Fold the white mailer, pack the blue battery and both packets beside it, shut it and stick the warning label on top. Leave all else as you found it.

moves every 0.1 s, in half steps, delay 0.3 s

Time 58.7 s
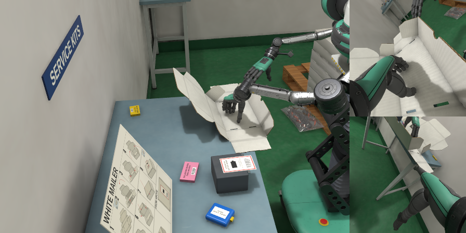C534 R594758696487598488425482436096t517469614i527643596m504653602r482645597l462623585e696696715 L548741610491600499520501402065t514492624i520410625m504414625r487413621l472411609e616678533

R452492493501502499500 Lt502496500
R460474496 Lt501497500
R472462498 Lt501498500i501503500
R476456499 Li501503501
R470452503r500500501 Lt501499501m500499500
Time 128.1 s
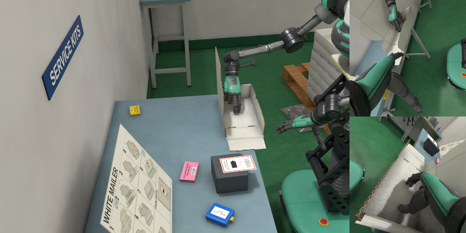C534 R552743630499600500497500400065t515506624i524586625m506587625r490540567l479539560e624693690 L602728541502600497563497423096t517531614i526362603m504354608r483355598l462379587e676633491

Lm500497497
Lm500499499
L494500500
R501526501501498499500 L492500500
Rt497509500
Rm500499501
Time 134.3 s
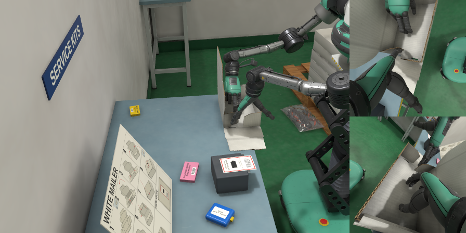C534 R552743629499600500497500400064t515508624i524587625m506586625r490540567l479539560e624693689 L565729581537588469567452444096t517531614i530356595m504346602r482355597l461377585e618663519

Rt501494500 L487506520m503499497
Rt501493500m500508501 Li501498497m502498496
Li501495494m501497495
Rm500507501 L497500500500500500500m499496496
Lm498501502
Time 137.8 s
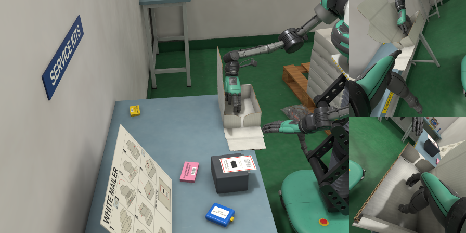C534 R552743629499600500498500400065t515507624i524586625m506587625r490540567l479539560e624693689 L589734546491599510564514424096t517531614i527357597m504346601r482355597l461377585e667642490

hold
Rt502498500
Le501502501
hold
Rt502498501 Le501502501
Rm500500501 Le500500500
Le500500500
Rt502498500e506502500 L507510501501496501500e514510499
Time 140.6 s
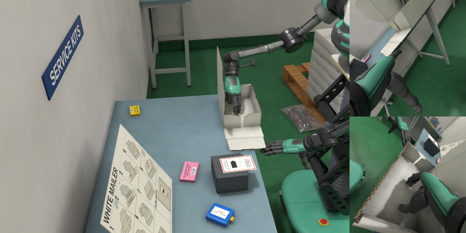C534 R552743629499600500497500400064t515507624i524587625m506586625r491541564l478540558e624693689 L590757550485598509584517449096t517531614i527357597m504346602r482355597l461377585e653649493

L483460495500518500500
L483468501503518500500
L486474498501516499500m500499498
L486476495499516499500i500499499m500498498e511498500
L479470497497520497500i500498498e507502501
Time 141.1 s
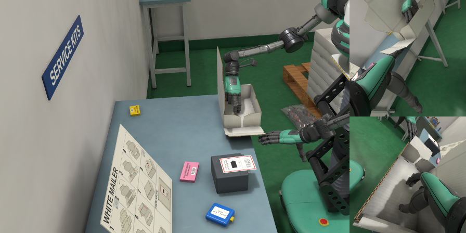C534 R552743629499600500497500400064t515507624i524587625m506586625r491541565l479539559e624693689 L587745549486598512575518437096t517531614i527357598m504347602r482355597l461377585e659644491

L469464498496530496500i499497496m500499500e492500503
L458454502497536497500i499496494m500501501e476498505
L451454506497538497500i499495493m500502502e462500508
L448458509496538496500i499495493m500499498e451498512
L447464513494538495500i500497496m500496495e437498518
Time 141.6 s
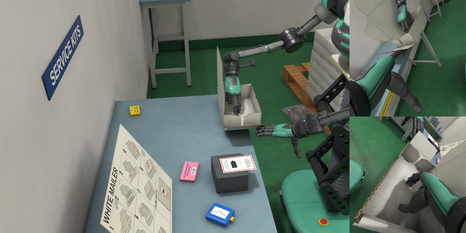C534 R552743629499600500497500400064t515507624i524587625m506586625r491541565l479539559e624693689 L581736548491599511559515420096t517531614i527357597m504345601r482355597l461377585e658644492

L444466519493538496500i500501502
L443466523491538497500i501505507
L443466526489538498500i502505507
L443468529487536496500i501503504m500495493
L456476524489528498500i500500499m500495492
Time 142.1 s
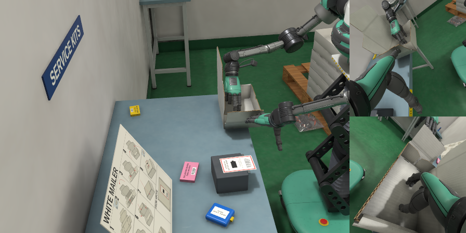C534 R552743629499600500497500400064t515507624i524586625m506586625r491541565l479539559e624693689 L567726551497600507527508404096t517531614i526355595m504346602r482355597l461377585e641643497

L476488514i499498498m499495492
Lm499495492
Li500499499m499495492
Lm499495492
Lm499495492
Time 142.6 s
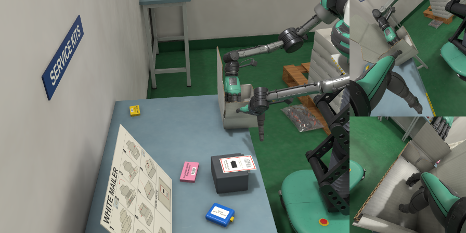C534 R552743629499600500497500400064t515507624i524587625m506586625r491541565l479539559e623693689 L559721555500600500508500400096t517531614i527356597m504344599r482355597l461377585e629642503

Lm500495492
Lm500495492
L497502503m501495492
Lm502496493
Lm503498497
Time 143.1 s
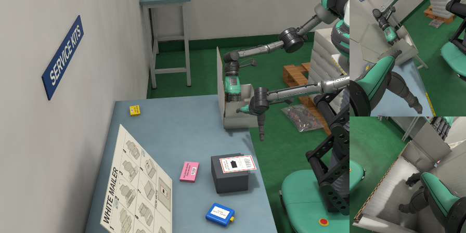C534 R552743629499600500497500400064t515507624i524587625m506586625r491541565l479539559e623693689 L559721555499600500508500400096t517531614i527357597m504341594r482355597l461377585e629642503

Lm502502503
Lm502503504
Lt500498501i499505505m501505507r500502502
Lt499493504i499514514m501515516r501521516l502508508
Lt498486507i498528523m500529524r504573519l508542520
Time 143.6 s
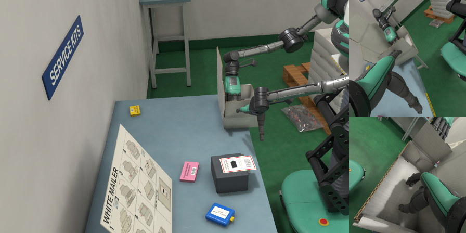C534 R552743629499600500497500400064t515507624i524587625m506586625r491541565l479539559e623693689 L559721555499600500508501400096t517531614i527357597m506339592r482355597l461377585e629642503

Lt498484508i498529521m500539524r507598485l515576501
Lt499487505i498520512m500532515r506577455l515572469
Li499512506m500523507r504534454l511541459
Lm500516502
Lt501500501m500512501r500501494
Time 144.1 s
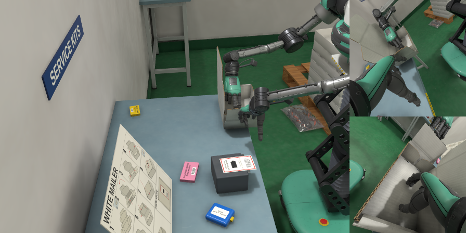C534 R552743629499600500497500400064t515507624i524587625m506586625r491541565l479539559e623693689 L559721555499600500508501400096t515515622i524388622m506381623r489454592l476451589e629642503

Lt500500501r500500498l500500498
Lr500500498l500500498
Lr500500498
L494500503499502499500t500497501i500503501m500504500r500499497l500500497
L488492513499504499500t500491501i500509500m500508499
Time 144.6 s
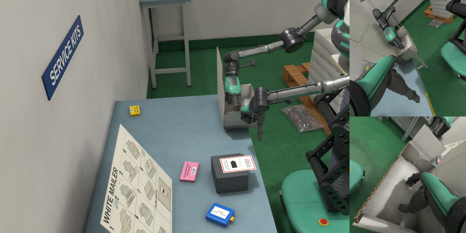C534 R552743629499600500497500400064t515507624i524587625m506586625r491541565l479539559e623693689 L559721555499600501508501400096t515512623i524396625m506399626r490460569l479461563e629642503

L481482523500506500500t500486501i500511500m500511499
L479478532500506500500t500487500i500510499m500512499
L477478536499506499500t500489500i500510500m500512500e471490522
L480480539499506499500t500488500i500513500m500511500e474486522
L483482539500504500500t500488500i500513500m500505500
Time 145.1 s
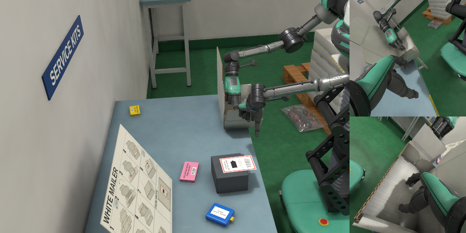C534 R552743629499600500497500400064t515507624i524587625m506586625r491541565l479539559e623693689 L557718559499600500504500400074t515499624i524408625m506411625r490459566l479461560e626641506

L489486541t500496500i500505500m500504500
L493490546500502500500t500497500i500503500
L496492548m500501500
L496492548t500488498i500507499m500504499r500500498l500500498
L496494548t501478496i499512498m500509498r500500497l501500497e485490516
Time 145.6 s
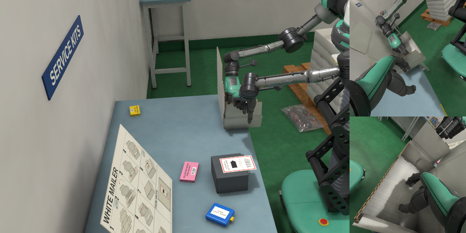C534 R552743629499600500497500400064t515507624i524586625m506586625r491541565l479539559e624693689 L554713570499600500501500400050t515487625i524421625m506423625r490459566l479461560e621639511

L496498548t501478496i499511499m500510498r500500497e482492519
L496502548t499508501i500495501m500494502r500500502l500500502e480496522
L497508547t499516503m500489503r500500502l500500502
L496512545m500487503r500500502
L496518543m500491501
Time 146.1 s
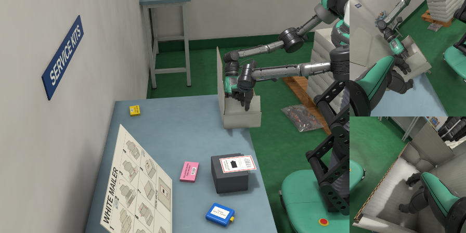C534 R552743629499600500497500400064t515507624i524587625m506586625r491541565l479539559e623693689 L554712582500600500501500400021t516468622i523431624m506432623r490460564l479461557e616637515

L496524540
L497530535
L497536527
L498540520m500496500e489512517
L498544514m500497500
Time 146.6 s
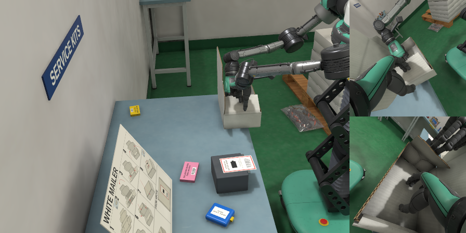C534 R552743629499600500497500400064t515507624i524586625m506586625r491541565l479539559e623693689 L553717593500600500501500400047t515484625i523423625m506421626r490460566l479461559e612640521

L496544510
L497546503m500499501
L497540500
L497526497m500503500
Lm500504499
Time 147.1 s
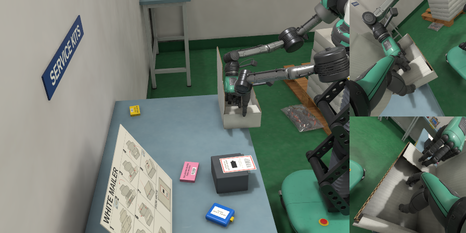C534 R552743629499600500497500400064t515508624i524587625m506586625r491541565l479539559e624692689 L554727596500600500501500400049t515484625i523423625m506418626r490460566l479461559e609645525

Li501500500m500504499
Lm500505499
R503524508 L496504499499500499500t500497500m500501500
R502512507 L497506500489500498500t500495500
R502494507 L497508503479500499500t500495500
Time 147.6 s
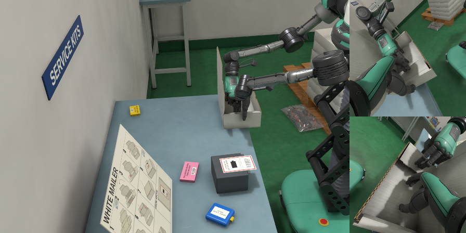C534 R552743629499600500497500400064t515508624i524587625m506586625r491541565l479539559e624692689 L554730596499600500500500400048t515484625i524423625m506420625r490460566l479461559e609647525

R502472507 L497508503477500501500t500495500i499500500e483468528
R502448504t500499500m500500501r499500501l500500501 L500506500482500499500t500496500
R503432500 L501504499483500501500t500493499i499504500m500504500
R501426501 L500504497483500501500t500494499r500500499l500500499
R499430513 L501504496484500499500t500494499i500505500m500506499r500500498
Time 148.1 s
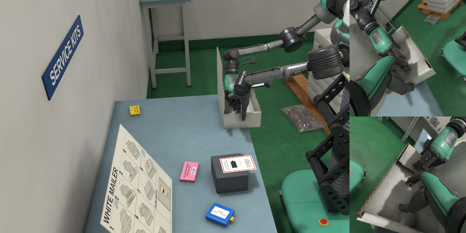C534 R552738630500600500497500400063t515508625i524586625m506586625r490541565l479539559e624692691 L553731596500599486501486401043t515479625i524423625m506420625r490460566l479461559e606642530

R497436527500502500500 L500502497486500501500i500505500l500499498
R496442545500504500500 L500502497486500501500t500494499i500505499m500505499
R497448560 L500502497489500500500t500493498r500500499
R498450567499504499500 L500500497489500500500t501491498i500505499m500504499
R497454562 L500500497489500500500t501491498m500504499r500500499
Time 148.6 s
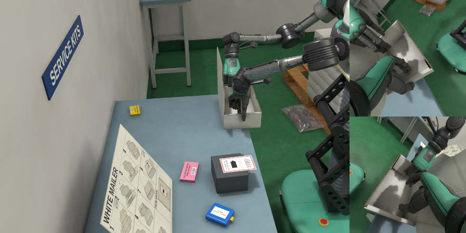C534 R551720636500600500496500400063t515508625i524586625m506586626r490541566l479539560e622689696 L553732594500596473501473404037t515477624i524426626m506424625r490460564l478460557e604638535

R497472538 L500500497492500500500t501491498i500505499m500505499l501500499e499502504
R499490513 L500500497t501491498i499506499m500505499r500499499
L501500496499500499500t500490498i499506499m500505499r500499499
L500496494t500490498i499506499m500505499l500500499
Lt500489497i499507499m500505499r500500499
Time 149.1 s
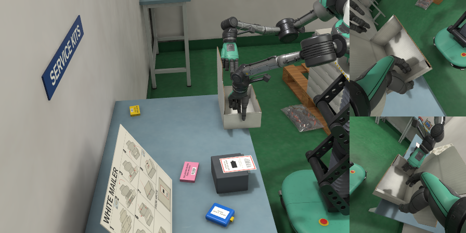C534 R551711648500600499494499400063t515508625i524586625m506586626r490541566l479539560e622686703 L553732593500594466501466406029t515472623i524429625m506427624r490460563l479460557e603637537

Lt501489497i499508499m499506499
Lt501488497i500508499m499506499r500500499
Lt501487496i500508498m500506498
R500500500 Lt502485496i499509498m500507499l500500499
Lt502483495i499510498m500508498r500500499
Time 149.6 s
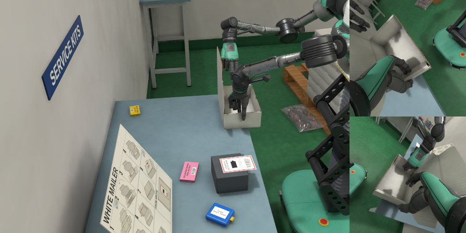C534 R551711648500600500494500400063t515508625i524586625m506586626r490541566l479539560e622686703 L553732593500594465501465406020t515468623i524433625m506431624r490459561l479460555e603637537

Lt501482494i499510497
Lt502480493i499511497m500510497
Lt502479493i499512497m500511497r500499499
Lt502478492l500499499
Lt502477491i498512496m499511496
Lt502475490i498513496m499512495
hold
Lt502474489i498514496m499513495r499500499
Lt503472488i498514495
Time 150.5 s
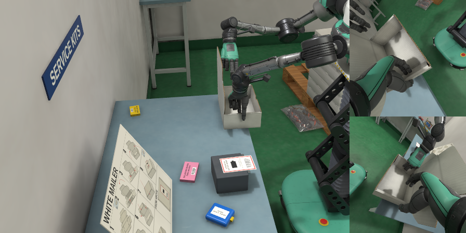C534 R551711648500600500494500400063t515508625i524586625m506586626r490541566l479539560e622686703 L553732593500594466501466406019t515467624i524435625m506432625r490458560l478459554e603638537

hold
Lt503470487i498514495r500500499l501500499
Lt503469486i498514495m500512496
Lt504468485i498515495r500499499
hold
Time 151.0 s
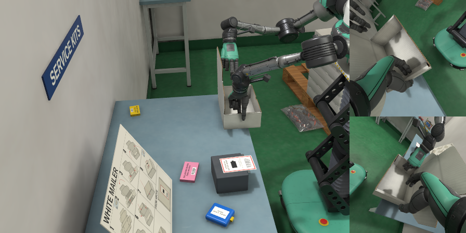C534 R551711648500600500494500400063t515508625i524586625m506586626r490541566l479539560e622686703 L553732593500594466501466406018t515468624i524436625m505434624r490458559l478459554e603638536

Lt504467484i498516494m500514495r500499499
Lt504466483i498517494l500500499
R503498500
Lt504464482i497518493m500515494r500500499
R503498500
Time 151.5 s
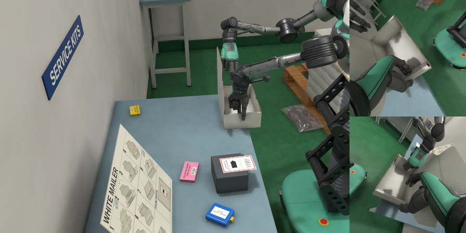C534 R551711648500600500494500400063t515508625i524586625m506586626r490541566l479539560e622686703 L553732593500594466501466406017t515467624i524436625m506434624r490458558l479459553e603638536

Lt504464481i497518493m499515494l500499499
Lt504467482i497520492m499516494
Li497521492m499516494r500499499
L500500500501500501500t504474487i498517494m499513496
L500502497507500501500t503479490i500513495m500509497
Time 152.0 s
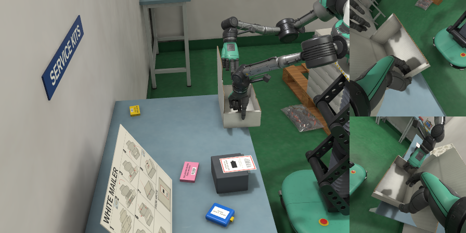C534 R551711648500600500494500400063t515508625i524586625m506586626r490541566l479539560e622686703 L553732593500594466501466406006t514459621i523439624m506438623r490458557l478458551e603638537

L500504497513500498500t503482493i500511496m500507498
L500504497514500499500t503485494i499510496m500505498
L501506496516500501500t502487495i499509497m500504498
L500506497517500499500t501488496i499508498m500503499
L500508497517500499500t501490496
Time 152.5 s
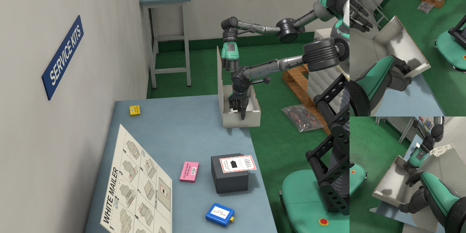C534 R551711648500600500494500400063t515508625i524586625m506586626r490541566l479539560e622686703 L553732593500596474501474404006t514460622i523440624m506439624r490457556l478458551e605640533

L500508497517500499500t501489496
L500508497516500501500i499508497m500504499
L500510497514500499500t501489497m500503499
L500510497515500498500
L500512497517500499500i499507498
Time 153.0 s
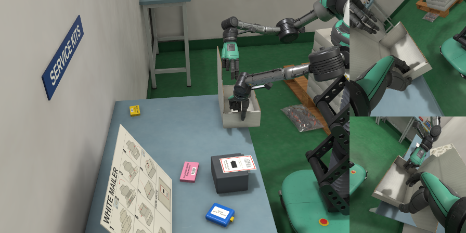C534 R551711648500600500494500400063t515508625i524586625m506586626r490541566l479539560e622686703 L553733593500599487501487401006t514460622i523440625m506439624r490457556l478458551e607644528

L500512497513500501500
L500516497i499506498m499502500
L500522500503502500500
R497500500 L500524500
L501528499
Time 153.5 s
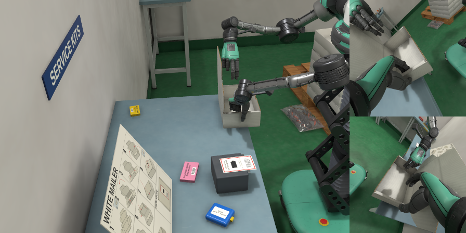C534 R551711648500600500494500400063t515508625i524586625m506586626r490541566l479539560e622686703 L553734592499600500501500400005t514460623i523441624m506440623r490457556l478458551e610650524

L501532499t502488496i499505499m500503499
L501536499
L501540499t502487495
L503542497
hold
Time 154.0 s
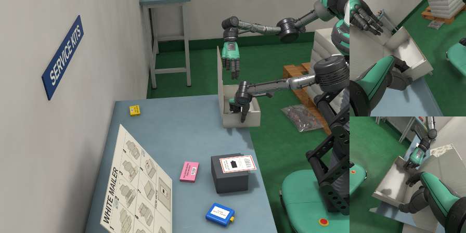C534 R552710648500600500494500400063t515508625i524586625m506586626r490541566l479539560e622686703 L552735593498600501500501400005t515462623i523442624m506441623r490456555l478458551e611652524

hold
L503530494
L503520494t503475489i499509497m500506497l501500501e496502507
L503510497t505463479i497516493m500513493r500501503
L503502497t506462477i497517492m500514492r500500502
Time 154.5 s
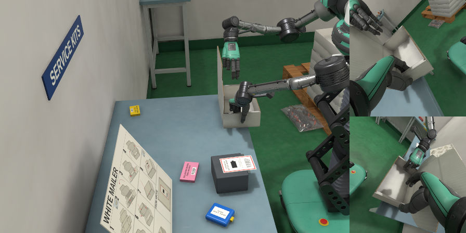C534 R552710648500600500494500400063t515508625i524586625m506586626r490541566l479539560e622686703 L552735593496600501500501400005t515463623i523443624m506442623r490457554l478458551e611652524

Lt506461477i497519491m499516492
L501502499500498494500
Lm498516491l500500499
hold
hold
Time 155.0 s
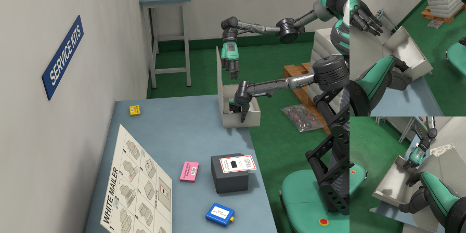C534 R551711648500600500494500400063t515508625i524586625m506586626r490541566l479539560e622686703 L552735593498600500500500400003t515460623i523442624m506442623r490456555l478458552e610650524

B504506500
B512517500
B520529500
B527538500
Lt506461476m495517490 B532545500
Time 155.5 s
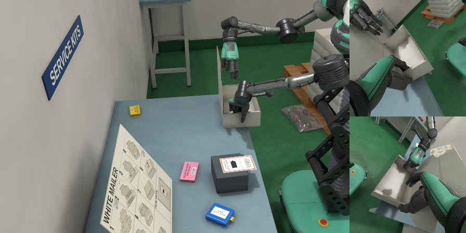C534 R550710646500600499494499400063t515508625i524586625m506586626r490541566l479539560e620686700 L551734591499600499500499400003t516461623i523443624m510442623r490456556l478458551e608650521

B534549501
B534548501
B532544500
B527538500
B521530500
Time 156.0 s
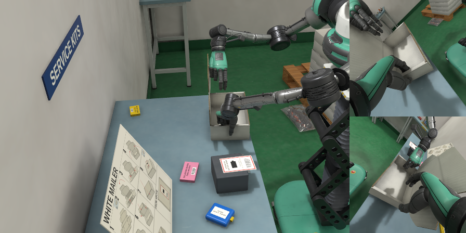C534 R534711623500600500494500400063t515508625i524586625m506586626r490541566l479539560e607686681 L536735568499600500500500400003t515461623i523443624m508442623r490456555l478458550e596650503

Lt508461476 B513519500
hold
hold
hold
hold
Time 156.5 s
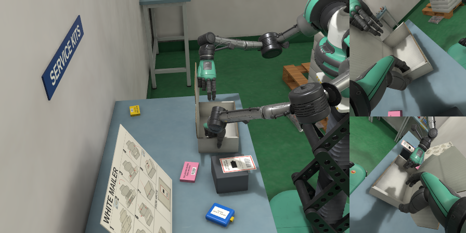C534 R522711606500600500494500400063t515508625i524586625m506586626r490541566l479539560e594686663 L524735552499600501500501400003t515461623i523443624m508442623r490456555l478458550e582650484

hold
hold
hold
hold
hold
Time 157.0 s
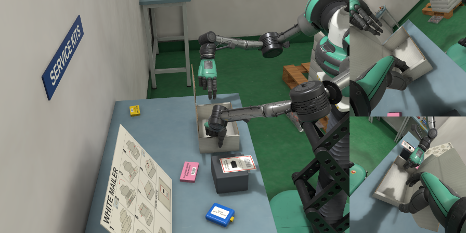C534 R523711608500600500494500400063t515508625i524586625m506586626r490541566l479539560e594686663 L525735553499600500501500400003t515461623i523443624m508442623r490456555l478458550e583650484

hold
L499500499500500500500t505471486i498513495m498512494
Lt501491497i500504499m499504499r500500501
Lt500501500i500499500m500499500r500499500
Lt500501500i500499500r500500499
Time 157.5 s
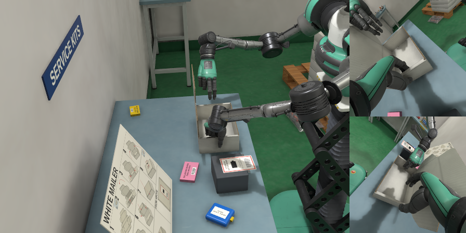C534 R523711608500600500494500400063t515508625i524586625m506586626r490541566l479539560e594686663 L525735553498600500500500400003t516461623i523442625m508442623r490456555l478458550e582650484

Lt500501499i500498499m500498499r500500499
Lt500501500i500498500m500498500r500501500
Lt500508500i500494500m500493501r500501502l500501501
Lt500516501i500488501m500487502r500502506l500501503
Lt500517500i500487500m499486501r500502505l501502506
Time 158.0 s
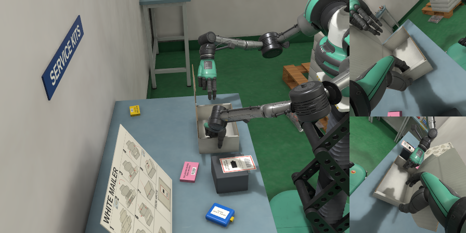C534 R523711608500600500494500400063t515508625i524586625m506586626r490541566l479539560e594686663 L524735553499600500500500400010t515464623i523440624m508440623r490456555l478458550e582650484

Lt500510501i501492501m499492501r499502508l500501504
Lt500504500i501496500r499501507
Lr499500507l500500502
L501502499r500500507
L501498499r500500507
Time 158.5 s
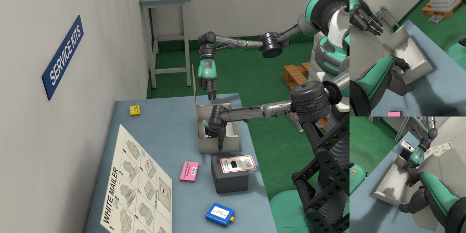C534 R523711608500600500494500400063t515508625i524586625m506586626r490541566l479539560e594686663 L524734553499600500501500400040t515481624i524426626m507425625r490459562l478460556e583650484

L501494499r500500506l501500502
L500488500r500500504
L500476500r500500503
L501460499r501500500l500501501
L501446496r501501497
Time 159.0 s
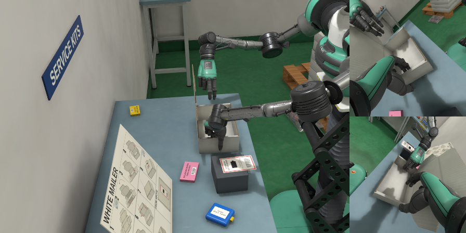C534 R523711608500600500494500400063t515508625i524586625m506586626r490541566l479539560e594686663 L524733552499600500501500400040t515481624i524426625m507426625r490460570l478460558e583650484

L504438493e506468484
L505434488r500500496e513460480
L512430481
L513432477
L511462483
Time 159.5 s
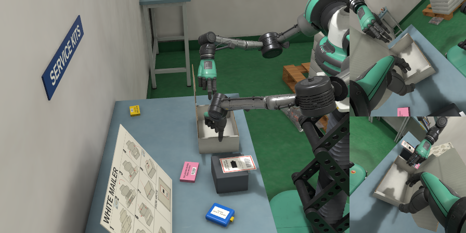C534 R523711608500600500494500400063t515508625i524586625m506586626r490541566l479539560e594686663 L525719551499600500501500400040t515481624i524426625m507426625r491461568l478461560e585642479

L503486494
hold
hold
hold
hold
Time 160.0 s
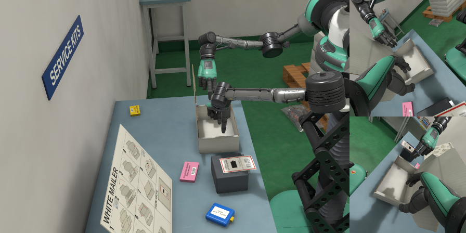C534 R523711608500600500494500400063t515508625i524586625m506586626r490541566l479539560e594685663 L527709548499600500501500400040t515481624i524426625m507426625r490460567l478461560e588638475

L504500498
L504498498
L503498500
hold
hold
hold
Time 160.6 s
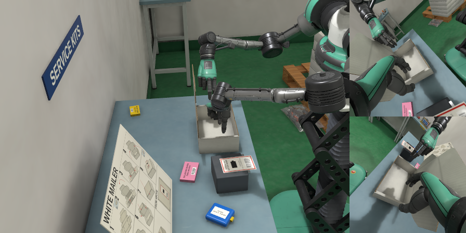C534 R523711608500600500494500400063t515508625i524586625m506586626r490541566l479539560e594685663 L527709547499600500501500400040t515481624i524426625m507426625r490460567l478461560e589638475

Lt500502501i500497501m500499500
Lt500510502i499488502m499492501r499501509l501501503
Lt500521501i498480502m499481502r498492535l501501520
Lt500527498i497475498m498474500r496462553l498482543
Lt500522497m498476499r497434543l493446543
Li499489497r499448521l491437522
Lm499494499r501468501l495457501
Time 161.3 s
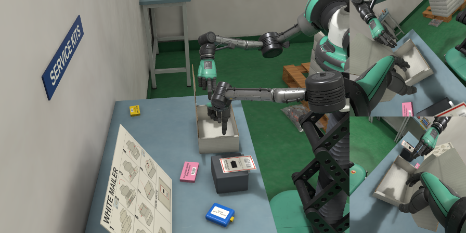C534 R523711608500600500494500400063t515508625i524586625m506586626r490541566l479539560e594685663 L528709548499600500501500400079t515500626i522405627m506408627r489453602l480462582e589638475

Lr501488498l499480493
Ll501492496
Rt500498500i500503501m500501500r500500501
Rt500493500i499508501m500505500r500498510l500499503 Ll500498499
Rt500486500i498515500m499512500r499507535l501498520
